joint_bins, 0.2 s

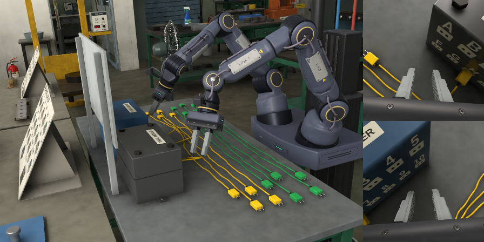R joints -10 36 2 83 -55 54 74, 616 -223 955, 40 -29 -87, -59 -81 0, 29. L joints -21 35 -16 85 -42 47 66, 608 236 954, 40 29 -87, 59 -81 0, 29. Torso joints 453. Camera 1033 1238 1456, -33 -88 -35, -93 37 -6

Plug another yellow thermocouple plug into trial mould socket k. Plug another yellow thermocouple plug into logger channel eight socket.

136 123 118 128 131 130 139 67 127 128 118 128 129 135 148 67 128
